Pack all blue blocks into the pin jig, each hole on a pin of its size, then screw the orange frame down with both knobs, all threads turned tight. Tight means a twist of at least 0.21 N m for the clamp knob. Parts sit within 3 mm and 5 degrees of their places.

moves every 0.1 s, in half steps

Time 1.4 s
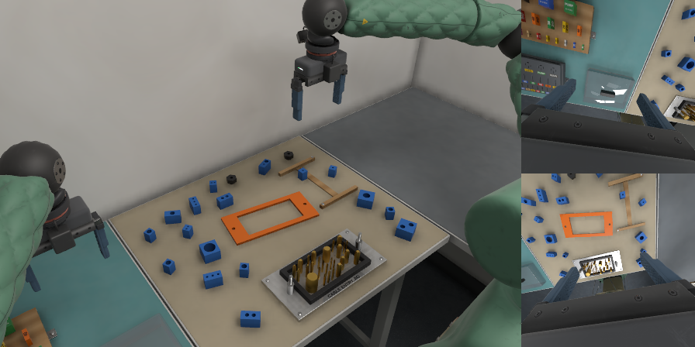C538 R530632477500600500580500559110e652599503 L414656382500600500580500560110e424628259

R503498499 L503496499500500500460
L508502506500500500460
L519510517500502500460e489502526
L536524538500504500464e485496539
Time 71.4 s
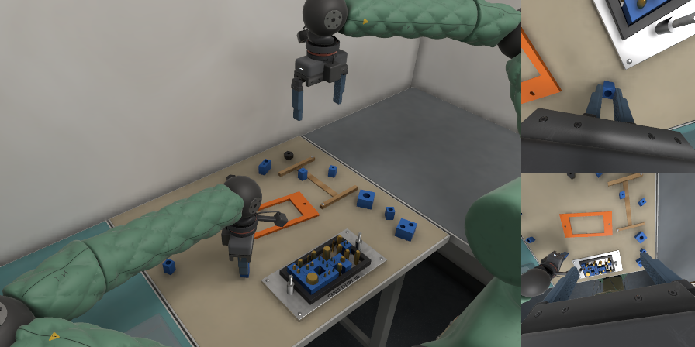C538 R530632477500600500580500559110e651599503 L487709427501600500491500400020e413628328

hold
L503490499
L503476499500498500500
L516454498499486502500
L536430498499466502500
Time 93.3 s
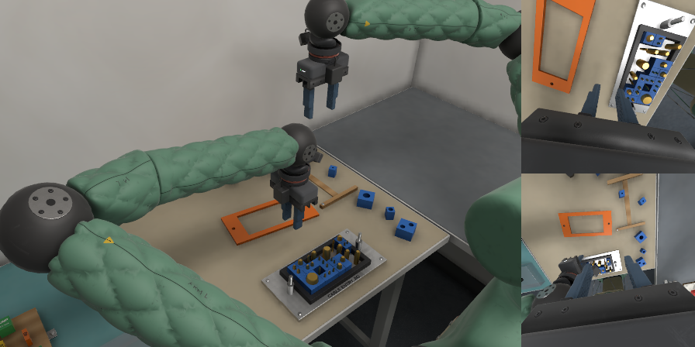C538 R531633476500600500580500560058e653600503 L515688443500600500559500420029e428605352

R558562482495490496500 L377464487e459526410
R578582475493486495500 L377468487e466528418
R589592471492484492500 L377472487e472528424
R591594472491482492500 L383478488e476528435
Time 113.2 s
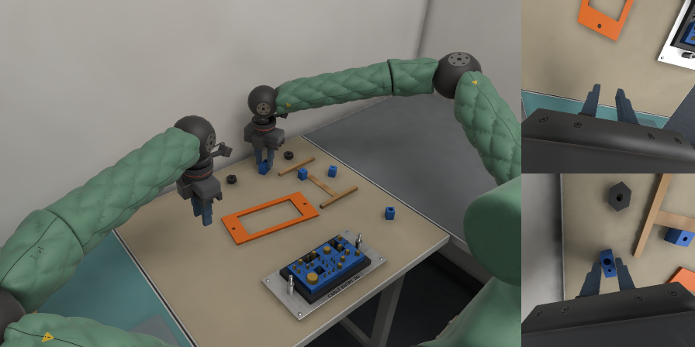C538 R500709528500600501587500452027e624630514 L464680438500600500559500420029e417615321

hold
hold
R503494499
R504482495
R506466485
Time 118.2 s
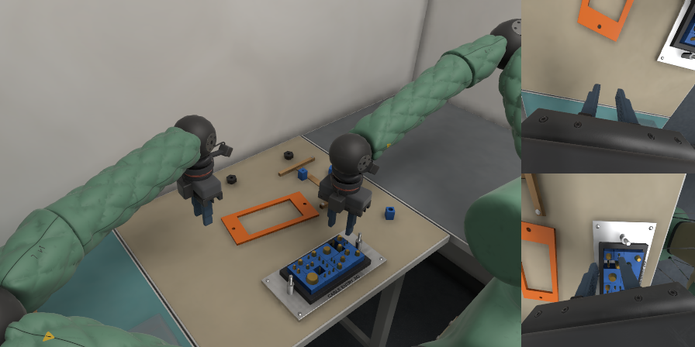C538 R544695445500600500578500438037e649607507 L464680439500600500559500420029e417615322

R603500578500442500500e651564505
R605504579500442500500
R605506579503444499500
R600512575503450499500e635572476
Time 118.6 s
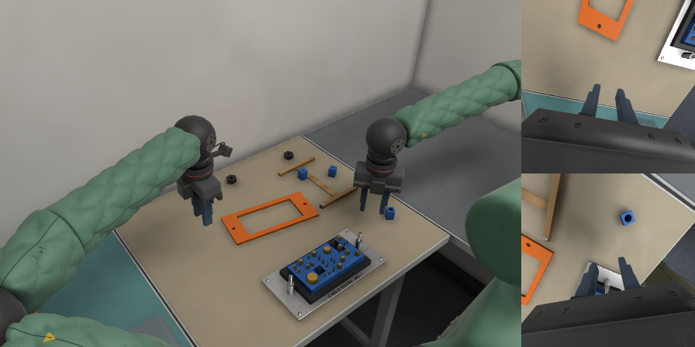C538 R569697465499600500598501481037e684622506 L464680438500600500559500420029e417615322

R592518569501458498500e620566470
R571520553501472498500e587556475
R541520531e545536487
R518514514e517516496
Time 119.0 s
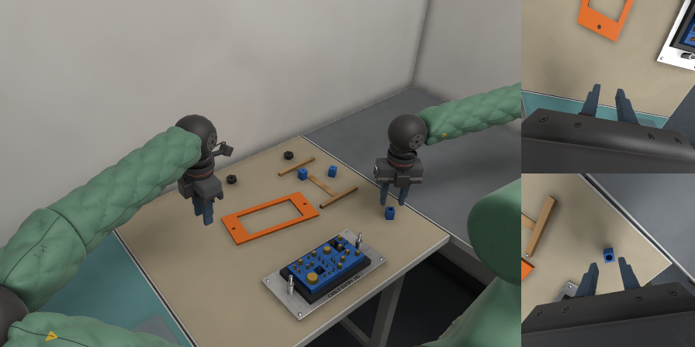C538 R583702475500600500600500497037e705634499 L465679439500600500559500420029e417615322

R505506504
R500498500500500500500
hold
hold
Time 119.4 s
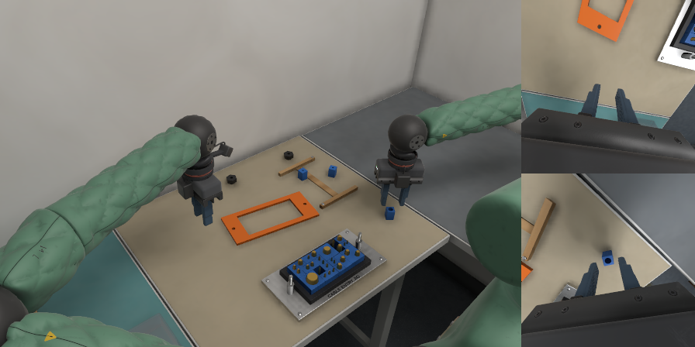C538 R583702475500600500600500498037e706635499 L464680439500600500559500420029e417615322

R501514498
R499530497500502500500
R499528497
R501518498
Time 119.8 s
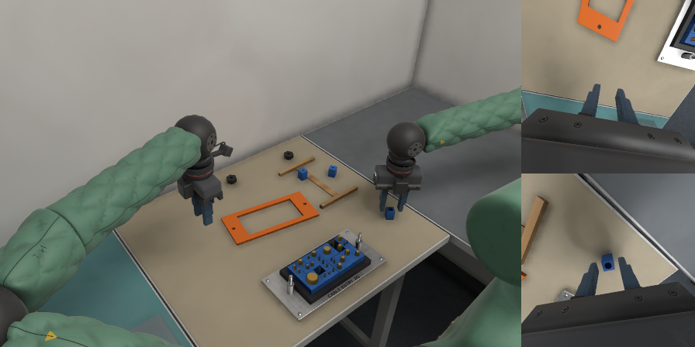C538 R583707475500600500600500497037e706637500 L464680439500600500559500420029e417615322

R501508498
hold
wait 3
R499498497
R498498495
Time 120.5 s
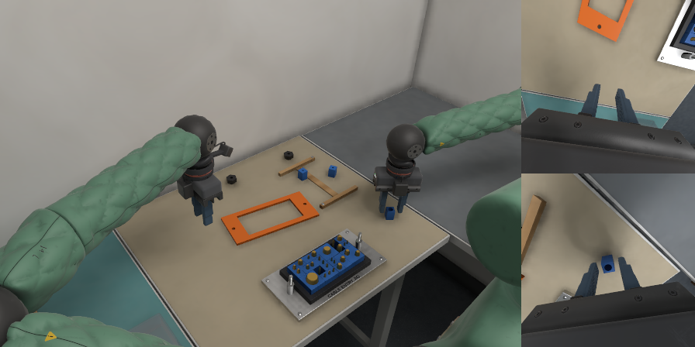C538 R583709475500600500600500497037e706638500 L464680439500600500559500420029e417615322

hold
R499496497
hold
hold
R501498498500500500463
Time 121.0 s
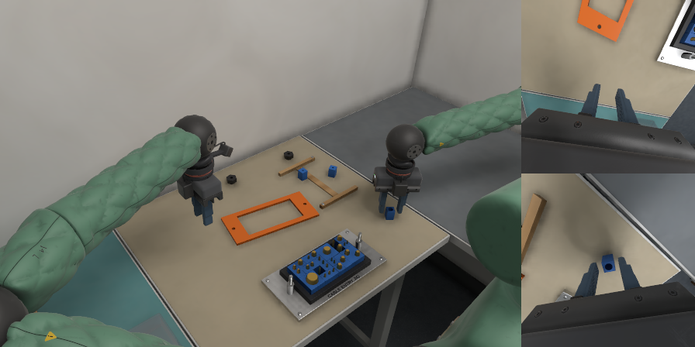C538 R583709475500600500600500497037e705637500 L464680439500600500559500420029e417615322

hold
hold
R499496497
R499490497
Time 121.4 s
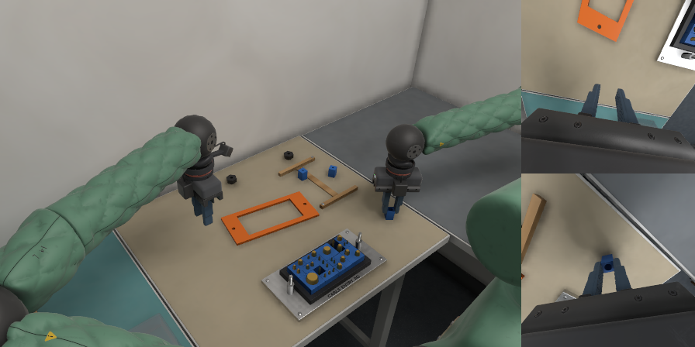C538 R583708475500600500600500497020e705638500 L464680439500600500559500420029e417615322

R497478497
R490460489503496499500e480476506
R476442474503486499500e465456511
R456434457500474500500e437446518
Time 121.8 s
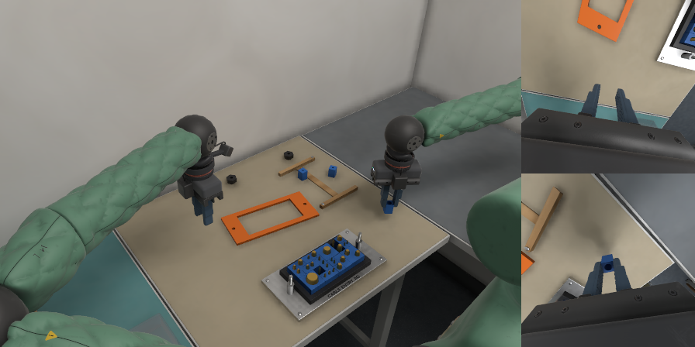C538 R579699471500600501600500504020e702632501 L465680439500600500559500420029e417615322

R437438440498464499500e408440525
R425448428500458500500e385440528
R417462420500456500500e370446528
R416474417500456500500e362452525
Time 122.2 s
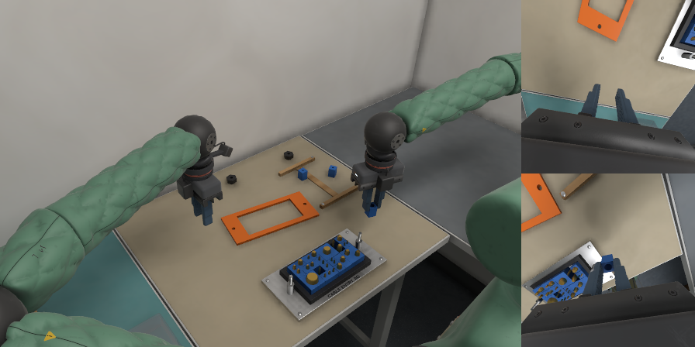C538 R562689456500600501594499535020e679619506 L464680439500600500559500420029e417615322

R416486417499456502500e359462517
R422498424499462502500e368472512
R429512432497470501500e375490511
R452520450497482501500e409502508
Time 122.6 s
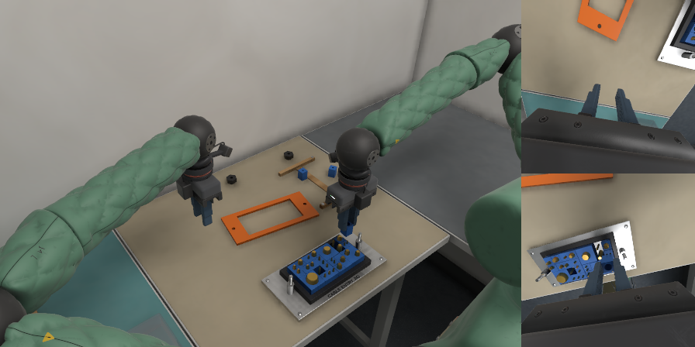C538 R546691440500600500581500558020e651611508 L464680438500600500559500420029e417615322

R475522472e445512506
R491516490
R501508498500500500500
hold
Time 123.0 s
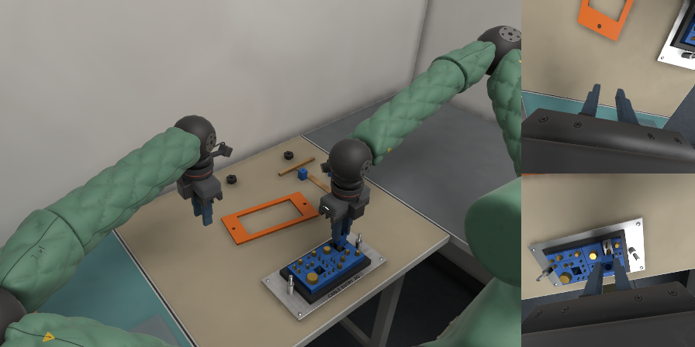C538 R543694438500600500580500559020e643612509 L464680438500600500559500420029e417615322

R503496499
hold
hold
hold
R505498502
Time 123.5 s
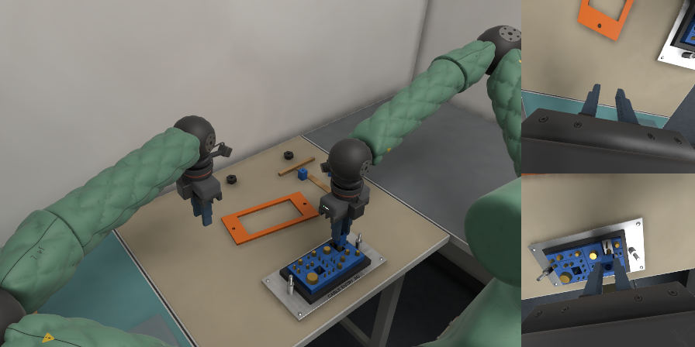C538 R543694438500600500580500559020e643612509 L464680438500600500559500420029e417615322

hold
hold
R503498499
hold
R503500499
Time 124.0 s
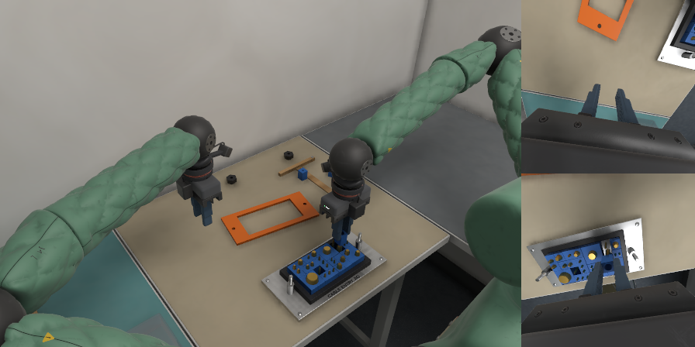C538 R544694438500600500580500559020e644612509 L464680438500600500559500420029e417615322

R503504499
R503510499
R503518499
R503522499
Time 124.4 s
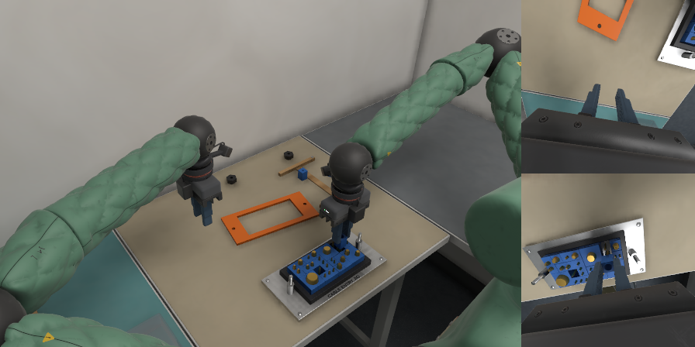C538 R544697438500600500580500559020e643613510 L464680438500600500559500420029e417615322

R501524498
R503522499500500500500e491514505
R503512499
hold
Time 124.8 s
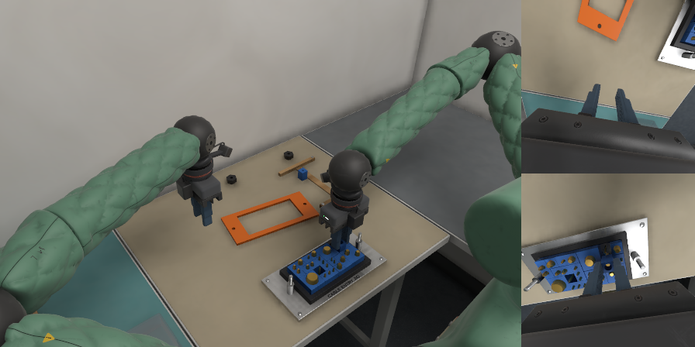C538 R544701438500600500580500559020e642615510 L464680438500600500559500420029e417615322

hold
hold
R502498501500500500517
hold
hold
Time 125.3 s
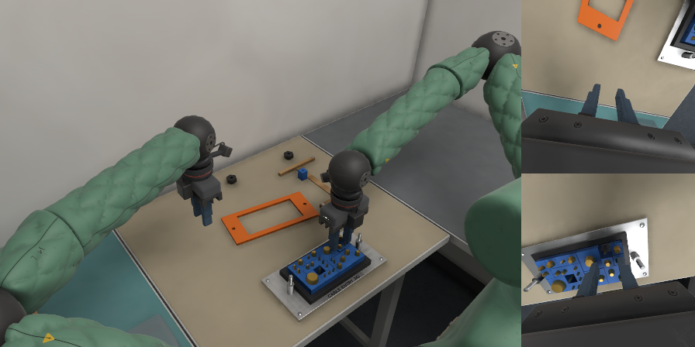C538 R544701438500600500580500559034e642615511 L464680438500600500559500420029e417615322

R503496499
hold
R500488509
R497480523
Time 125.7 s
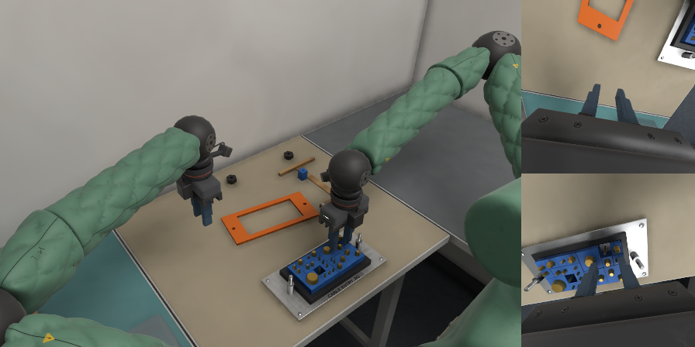C538 R543700439500600500580500559037e642615510 L464680438500600500559500420029e417615322

R492476553
R485478583e540516504
R482484606e540518504
R478488619e536526507
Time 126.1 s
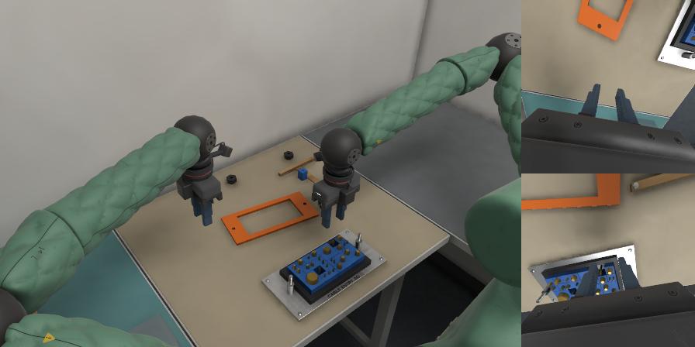C538 R541696452500600500580500559037e651617511 L464680438500600500559500420029e417615322

R477494623e526530509
R476496625e518526508
R477500621502498501500e508524508
R477504621e499526508
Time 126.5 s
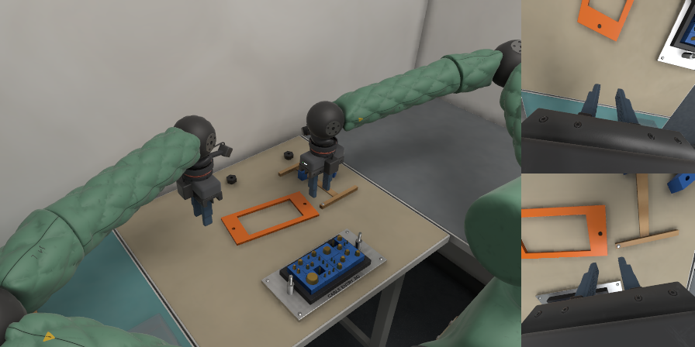C538 R535696483500600499580500560037e656622512 L464680438500600500559500420029e417615322

R477506621e490524509
R476510620e485524509
R478514610e476524509
R481518592e476524509
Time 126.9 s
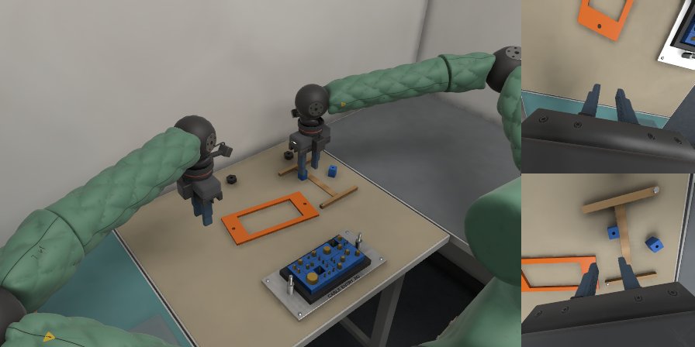C538 R530698507500600499580500560037e655627513 L464680438500600500559500420029e417615322

R487518560
R493518532
R497508512
hold
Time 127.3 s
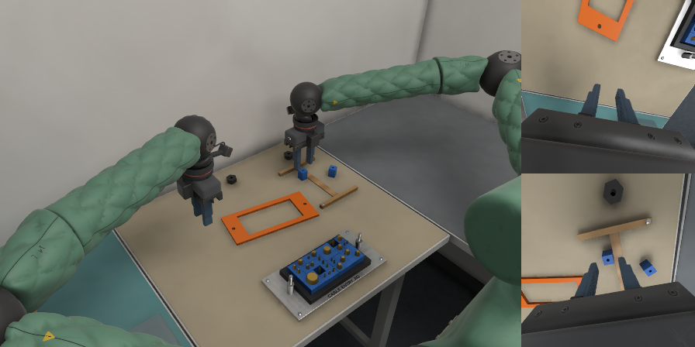C538 R528702519500600499580500560037e654629514 L464680439500600500559500420029e417615322

R501496498502500501500
hold
R501500498
R501514498
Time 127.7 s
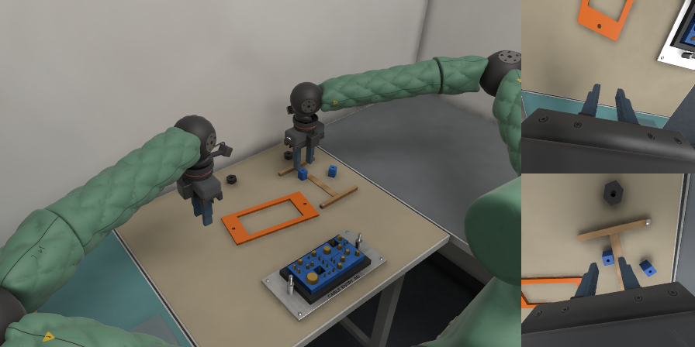C538 R528702519500600500580500560037e653629514 L464680438500600500559500420029e417615322

R501528498
R503528499
R503520499
hold
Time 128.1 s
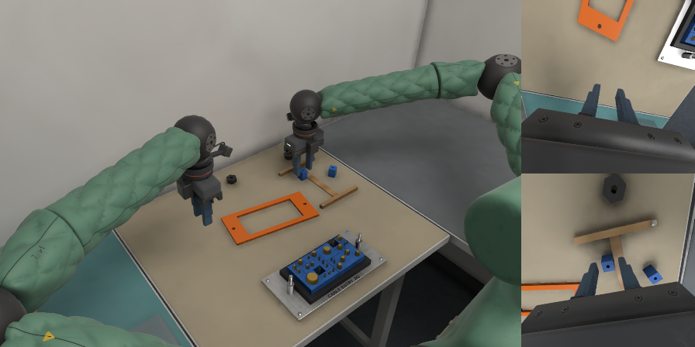C538 R528708519500600500580500560037e653632515 L464680439500600500559500420029e417615322

R501500498
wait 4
R501496498
hold
hold
hold
R501496498500500500463
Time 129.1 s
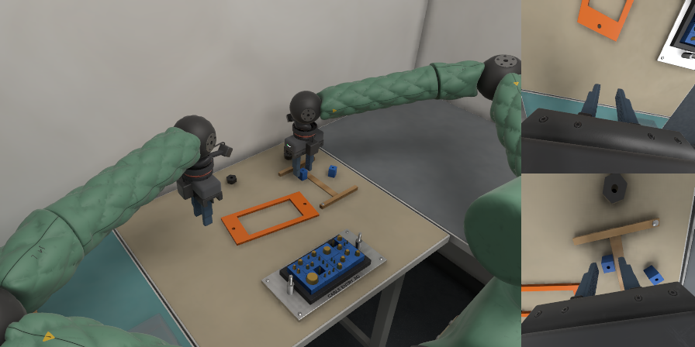C538 R528709519500600500580500560037e653632515 L464680438500600500559500420029e417615322

hold
R501498498
hold
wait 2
R501490498
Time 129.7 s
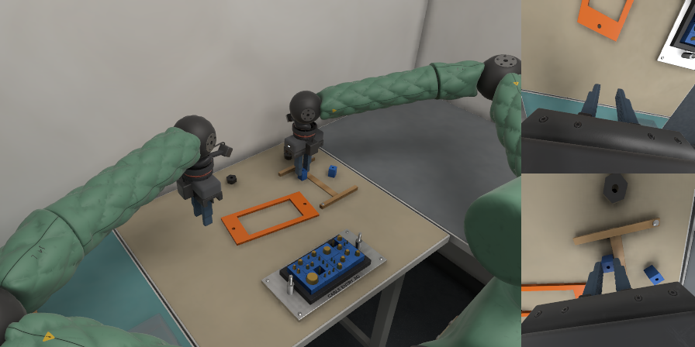C538 R528709519500600500580500560020e653632515 L464680438500600500559500420029e417615322

R502474496e492492499
R504448491e495480496
R505418483e499470493
R508400462e500462489
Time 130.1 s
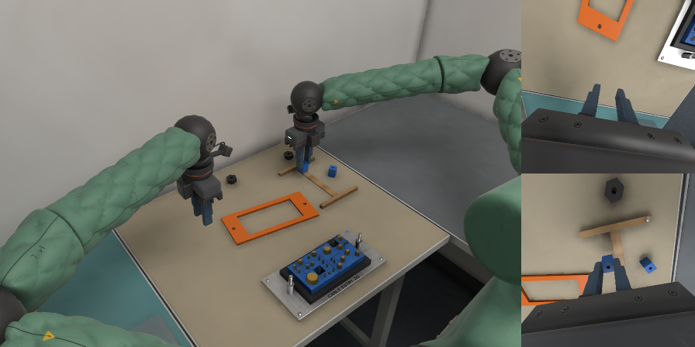C538 R528701518500600500580500560020e654627514 L464680439500600500559500420029e417615321

R510394437e501458487
R514406414e501460487
R517428396e501462487
R521452383e498472490
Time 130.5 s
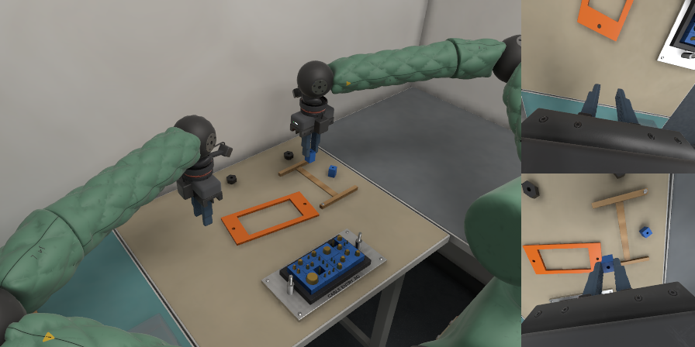C538 R530680502500600501580500560020e657617510 L464680438500600500559500420029e417615321

R522472374e492478492
R522492370e485482495
R522506370e477484497
R521522372e470488500
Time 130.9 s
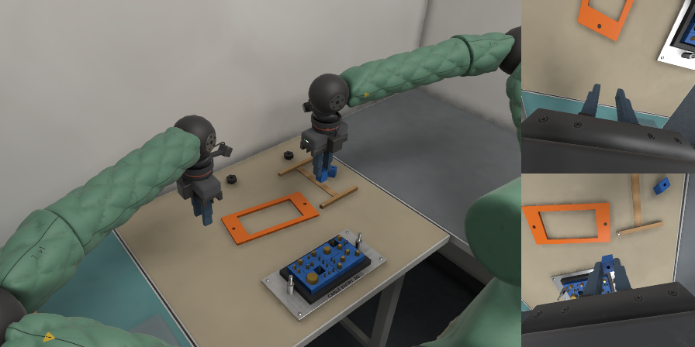C538 R535675475500600501580500560020e656611508 L464680438500600500559500420029e417615322

R522538374e460494502
R519550386e454504506
R516562404e448512508
R512560433e457516509
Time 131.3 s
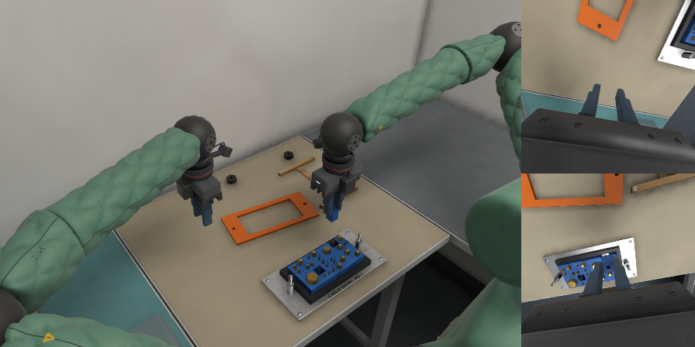C538 R539687447500600501580499560020e647609508 L464680438500600500559500420029e417615322

R509546465499502502500
R506528485
R504510495
hold
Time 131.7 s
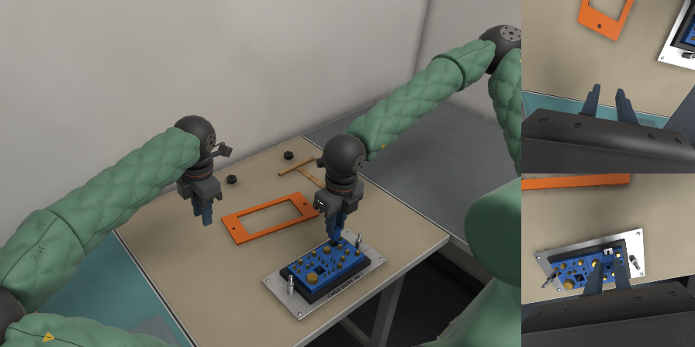C538 R540694442499600500581500559020e644611509 L464680438500600500559500420029e417615322

hold
R500506500498500499500
R500512500
R502518501
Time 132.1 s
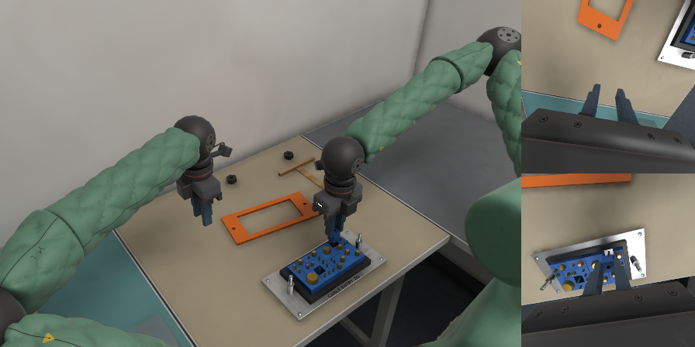C538 R540695442500600500580500559020e643612509 L464680438500600500559500420029e417615322

R503522499500498500500
R503524499
R503522499e489512504
R503512499e491506500
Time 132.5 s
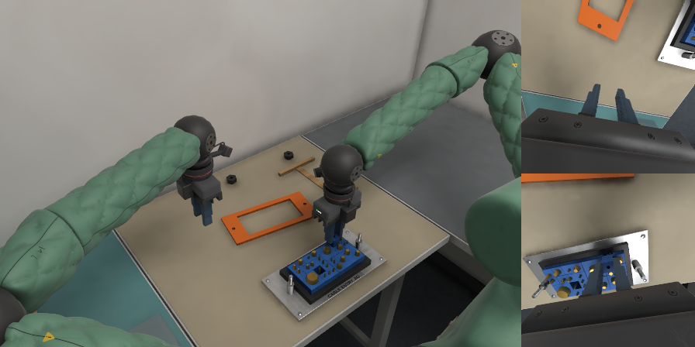C538 R540701443500600499580500560020e641615510 L464680438500600500559500420029e417615322

Re495506502
hold
hold
R503498499500500500517
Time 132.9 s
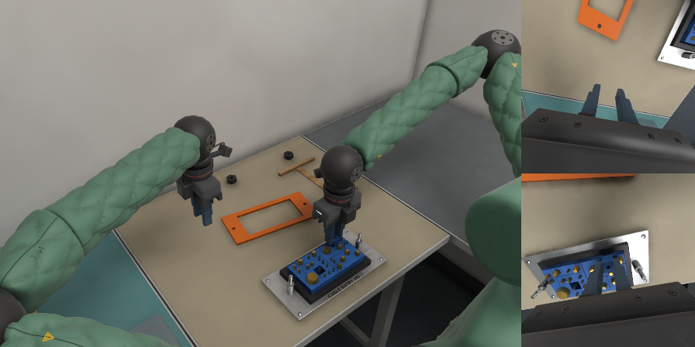C538 R540701442500600500580500560020e641615510 L464680438500600500559500420029e417615322

hold
hold
hold
R502496501
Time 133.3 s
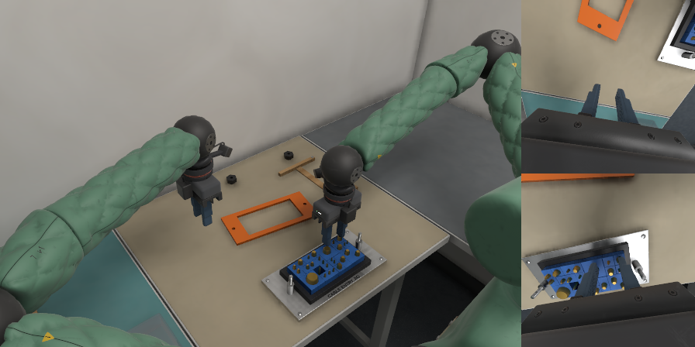C538 R540701442500600500580500560037e641615510 L464680438500600500559500420029e417615322

R503488508
R504480521500502500500
R508478552500512500500
R512478582500526500500
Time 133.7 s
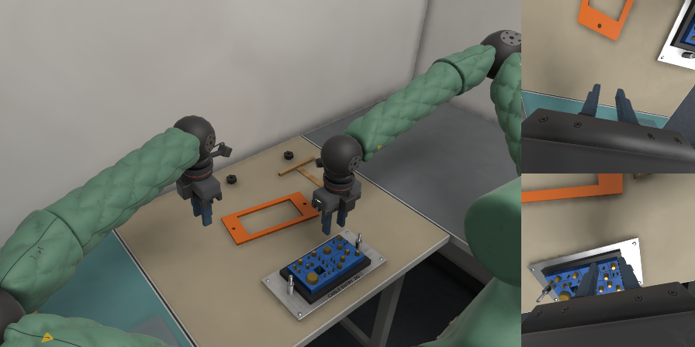C538 R541697451501600500584500555037e647615510 L464680438500600500559500420029e417615322

R516482603500538500500e572516501
R517488615502548501500e569514497
R518492624502556501500e563518497
R517496621502558501500e551520498
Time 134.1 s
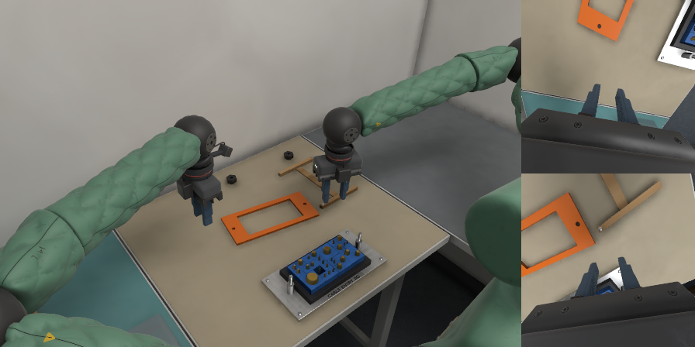C538 R544695476500600499598500520037e662618510 L464680438500600500559500420029e417615322

R518500624502560501500e542520499
R517504621501558498500e530518500
R515506620503556499500e521518503
R516510618502552501500e514518502
